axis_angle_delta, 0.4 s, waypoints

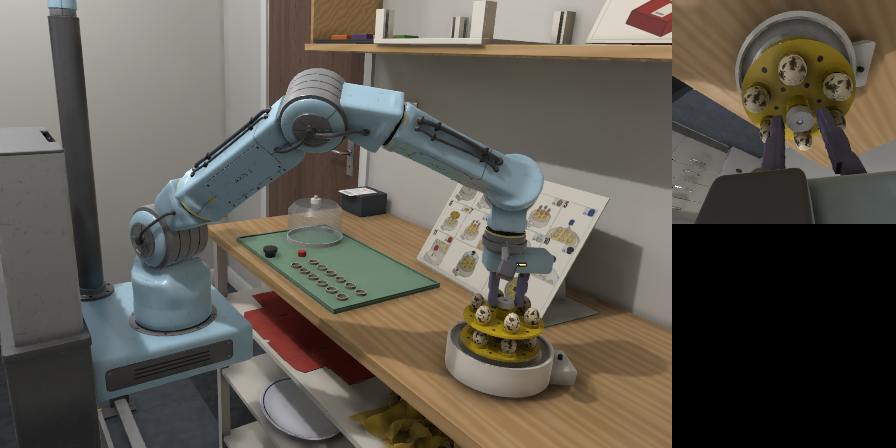R 475 -435 140, 0 0 -100, 83 -55 0, 33. Base. Camera -208 -975 514, 53 80 -30, 84 -54 4

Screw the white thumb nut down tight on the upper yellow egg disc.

position: 0.3 -0.2 0.0; rotation: 0.14 0.01 -0.99 0.3; gripper: 1.8
base: 0.0 -0.1 0.0
